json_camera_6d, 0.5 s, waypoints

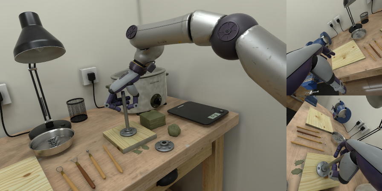R -68 60 665, 9 95 30, -99 13 -11, 4, tips 17 33 113, 25 70 114, 5 36 99, -11 31 88. L -264 55 205, 10 95 30, 79 10 -60, 106, tips 17 12 136, 28 -115 137, 5 -116 138, -18 -116 134. Camera 1229, -10 -95 -30
{"right": {"position": [-0.068, 0.060, 0.665], "rotation": [0.139, 0.283, -0.949, -0.986, 0.129, -0.106], "gripper": 0.004, "thumb": [0.017, 0.033, 0.113], "index": [0.025, 0.070, 0.114], "middle": [0.005, 0.036, 0.099], "ring": [-0.011, 0.031, 0.088]}, "left": {"position": [-0.264, 0.055, 0.205], "rotation": [0.598, -0.299, 0.744, 0.795, 0.101, -0.598], "gripper": 0.106, "thumb": [0.017, 0.012, 0.136], "index": [0.028, -0.115, 0.137], "middle": [0.005, -0.116, 0.138], "ring": [-0.018, -0.116, 0.134]}}

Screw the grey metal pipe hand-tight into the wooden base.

{"right": {"position": [-0.067, 0.067, 0.667], "rotation": [0.139, 0.284, -0.949, -0.986, 0.129, -0.106], "gripper": 0.004, "thumb": [0.017, 0.033, 0.113], "index": [0.024, 0.069, 0.114], "middle": [0.005, 0.036, 0.099], "ring": [-0.011, 0.031, 0.088]}, "left": {"position": [-0.264, 0.055, 0.205], "rotation": [0.598, -0.299, 0.744, 0.795, 0.101, -0.598], "gripper": 0.106, "thumb": [0.017, 0.012, 0.136], "index": [0.028, -0.115, 0.137], "middle": [0.006, -0.116, 0.138], "ring": [-0.018, -0.116, 0.134]}}
